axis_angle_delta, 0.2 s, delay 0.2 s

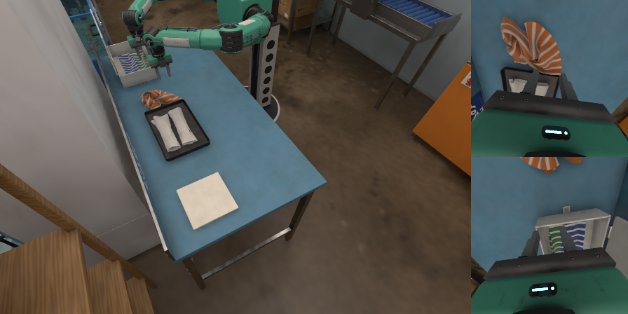R 694 19 169, -1 -1 -100, 100 0 -1, 43. L 654 229 158, 0 -1 -100, -100 1 0, 43. Base. Camera 865 1416 967, -28 -53 -80, -88 48 -1

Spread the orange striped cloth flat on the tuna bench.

right position: 0.0 2.3 -0.4; rotation: 0.73 -0.68 0.03 0.3
left position: -0.3 1.7 -0.6; rotation: 0.84 0.54 -0.05 0.2
